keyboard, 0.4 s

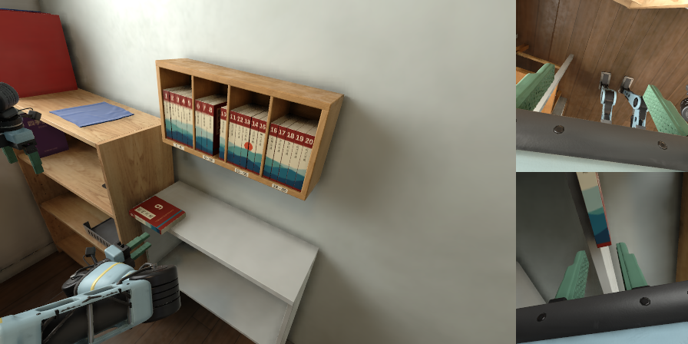R -303 675 589, 49 0 87, 1 -100 0, 36. L -679 463 670, 0 100 0, 93 0 -36, 110. Base. Camera 685, 6 52 85, 99 -12 0

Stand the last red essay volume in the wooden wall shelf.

R> d13 r4 w30 e1
